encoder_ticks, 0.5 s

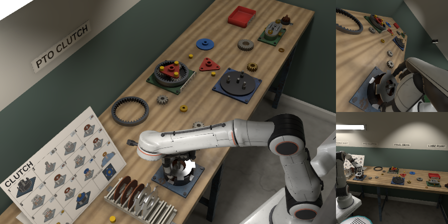R joints -44 16 96 -68 114 79, 470 229 81, -15 -8 -99, 33 -94 2, 66, tips 22 8 177, 21 127 178, 9 63 89, -15 61 79, -31 60 72. Torso joints 399. Base. Camera -159 778 1275, 53 -42 -73, -62 -78 0
1552,2233,3139,1270,3350,2943,66,22,8,177,21,127,178,9,63,89,-15,61,79,-31,60,72,399,0,0,2048

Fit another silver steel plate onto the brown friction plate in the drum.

1553,2238,3146,1281,3330,2960,65,21,8,176,21,128,179,9,64,89,-14,61,80,-31,59,72,399,0,0,2048
